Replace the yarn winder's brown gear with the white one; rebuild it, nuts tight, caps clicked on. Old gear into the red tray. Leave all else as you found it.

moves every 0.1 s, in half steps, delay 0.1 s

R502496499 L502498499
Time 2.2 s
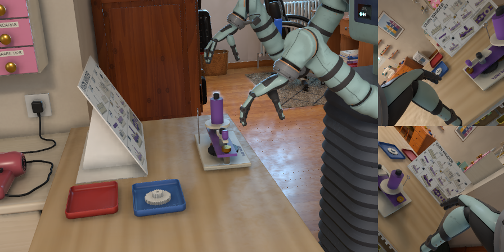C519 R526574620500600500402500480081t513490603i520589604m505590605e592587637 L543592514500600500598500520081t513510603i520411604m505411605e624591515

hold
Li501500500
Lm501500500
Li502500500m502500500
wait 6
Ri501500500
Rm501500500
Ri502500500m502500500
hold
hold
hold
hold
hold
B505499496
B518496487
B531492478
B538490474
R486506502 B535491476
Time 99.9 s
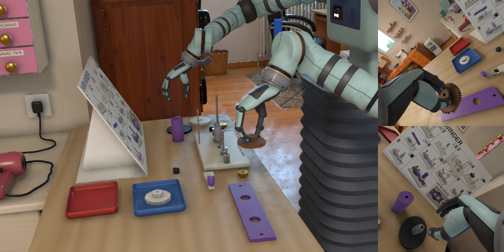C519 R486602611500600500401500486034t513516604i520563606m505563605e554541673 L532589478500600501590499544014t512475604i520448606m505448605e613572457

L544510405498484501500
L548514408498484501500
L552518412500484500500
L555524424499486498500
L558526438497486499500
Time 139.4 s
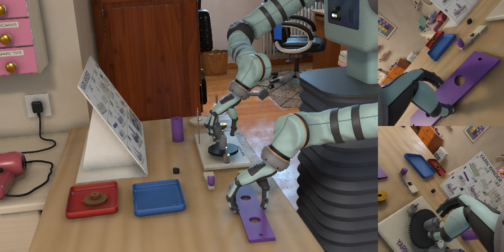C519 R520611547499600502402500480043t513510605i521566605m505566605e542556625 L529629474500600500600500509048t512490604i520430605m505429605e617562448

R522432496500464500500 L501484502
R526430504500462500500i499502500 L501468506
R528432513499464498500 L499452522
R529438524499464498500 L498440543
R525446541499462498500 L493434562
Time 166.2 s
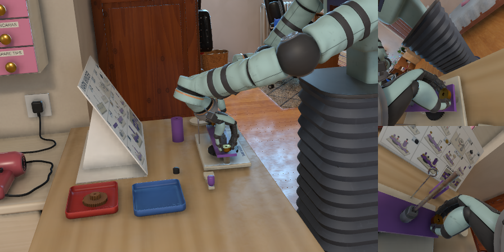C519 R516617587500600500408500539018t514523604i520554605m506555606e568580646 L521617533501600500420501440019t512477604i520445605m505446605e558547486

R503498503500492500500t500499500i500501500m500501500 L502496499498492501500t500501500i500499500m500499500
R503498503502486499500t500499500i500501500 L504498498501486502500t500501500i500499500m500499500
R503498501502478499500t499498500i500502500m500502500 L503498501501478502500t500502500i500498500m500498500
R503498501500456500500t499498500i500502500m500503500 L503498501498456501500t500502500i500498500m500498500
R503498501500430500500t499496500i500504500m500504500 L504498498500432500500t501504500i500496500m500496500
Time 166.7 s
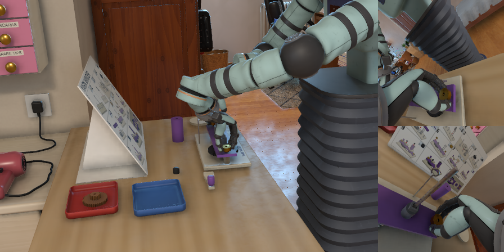C519 R516617587500600500403500526023t515521604i521556605m506557606e566578650 L521617533500600500430500429023t511479604i520443605m505444605e559547484

R503496501502410499500e460418580 L502496499500412500500t501504500
R503496501499398498500m500503500 L502496499500398500500t501503500
R504496500498392496500t499499500 L502496499501394502500t501501500m500498500e541482431
R504496500498392496500t499500500i499501500 L502498499501394502500i500499500
R503496501499400498500 L504496498503402501500
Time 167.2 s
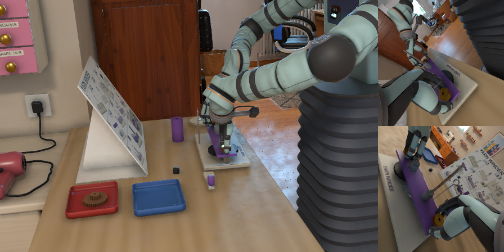C519 R516617587500600502419501441030t514517604i521560605m506561606e557558669 L521617533500600498511497401031t512483604i520440605m505440605e569545466

R501496502497408499500e445402495 L506494504505412502500e532510474
R501494502497416497500i500501500 L505494506503420503500e553566487
R497492503499426498500e454430466 L503496501501422502500e555580499
R495492502500432500500e484496479 L501496497501426502500
R498494501500422500500e499538478 L501496502502420504500
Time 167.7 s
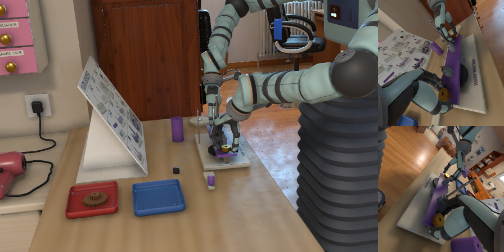C519 R516617588499600502486502401031t513517604i520561605m506561606e545535667 L521617533502600500579498439031t512483604i520439605m505439605e579552460

R502496499499406498500 L502496504499406503500
R502494499497396497500 L501494502499396503500
R502496499499394498500 L500496500499392503500
R501496497500402500500 L500496500497402503500
R501496497500420500500e475498426 L503496501497420503500
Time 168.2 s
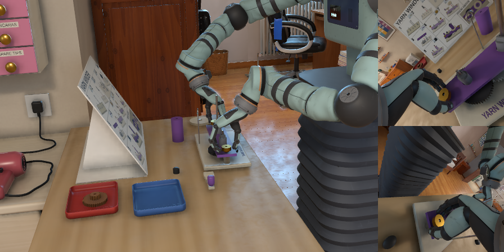C519 R516617588500600500570500429031t513517604i520561605m506561606e541544655 L521617533501600501597499525031t512483604i520439605m505439605e586573474

R502494499503446501500 L505496502496446502500
R500494500503476501500 L504496500498476501500
hold
hold
L501496502498500501500
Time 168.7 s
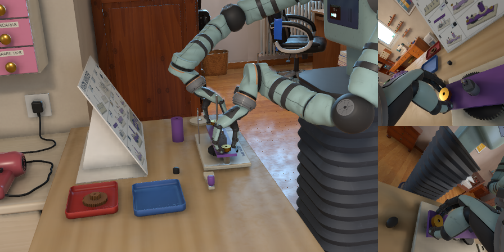C519 R516617587500600500589500455031t513517604i520561605m506561606e538544644 L521617533500600501584499555031t512483604i520439605m505439605e589582489

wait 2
L502498499
hold
Rt500505500i500495500m499494499 Lt500495500i500505500m500505500
R503498501500504500500 L502496499500502500500
R503498501500506500500t500505500 L502496499500506500500i500505500m500505500
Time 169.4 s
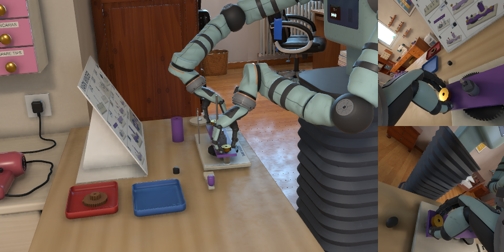C519 R516617587500600500589500455030t513518604i520560605m506561606e538544644 L521617533500600500584500555030t512482604i520439605m505440605e589582489

R502496499500506500500t500504500i500495500m500495500 L503498501500506500500t500496500i500505500m500505500
R502496499500506500500t500502500i500495500m500501500 L503498501500506500500t500501500m500503500
R502498499500508500500t500501500i499500500m500499500 L502496499500508500500t501494499i500503499m500503499
R502498499500524500500t500507498i499498499m500497498 L502498499500522500500t501488497i499506498m500505498e488480464
R503498501500548500500t501514496i499495498m500493497 L503498501501546502500t502482495i499508497m500507497
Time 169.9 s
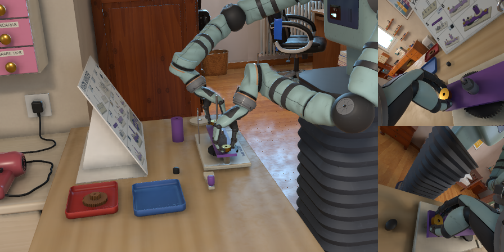C519 R516617587500600500586500449022t513522605i520555606m505557605e538544646 L521617533500600499587500550022t513479604i520444606m505445606e589581487

R503498501500572500500t501512497m500494498 L501496502502572499500t501484495i499509497m500507497
R502498499501592502500t501512496m500494498e526490572 L501498502502594499500t502483495i499510497m500508497
R503498501499604503500t501513496i499494498m500493498 L502498499502606499500
R501498502499608503500t501515495m499492497 L503498501502610499500
R499498503498598501500t501516495i499493498e502452534 L503498501502600499500
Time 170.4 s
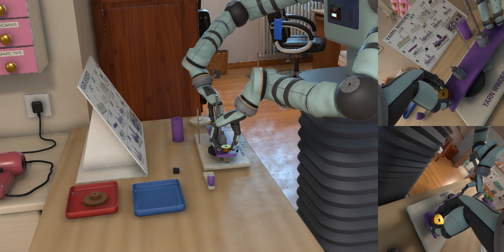C519 R516617587499600502531502405019t513524604i520555605m506556605e544541662 L521617533500600499598500479019t512476604i520445605m505446605e584564466

R503498503497582499500e504470522 L503498501502582499500
R504498500497572499500t500515495e529530529 L503498501502572499500
R504498500498572501500e549576530 L503498501502574499500e450426505
R503498501499578503500 L502498499499576498500
R501498502500584504500 L501498497499580498500
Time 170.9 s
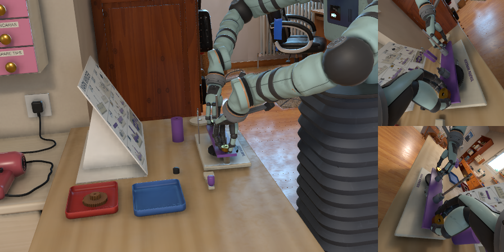C519 R516617587501600501453501412018t513524604i520554605m505556605e550543671 L521617533500600500552500415019t511476604i521445605m505445605e573544460

R501498502502592504500 L502498499500592500500
R500498500501602502500 L503498501502602499500
R500498500501608502500 L503498501502608499500
R501498502501608502500 L503498501500608500500
R501496502503594503500e533578410 L503498501500592500500
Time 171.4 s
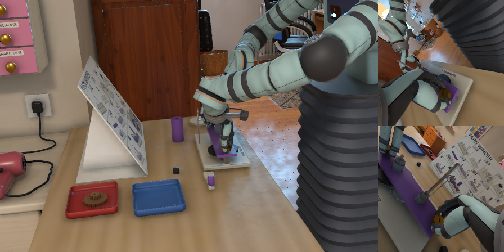C519 R516617587501600499401501483018t514525604i521555605m505556605e561567663 L521617533500600501465500406019t512476604i521444605m505445605e565546472

R501496502505574502500 L503498501498574501500
R503498503503544501500 L504498500498544501500
R503498503503518501500 L504498500497516499500t503486496
R503496503503504501500 Lt503485496
Lt503484495
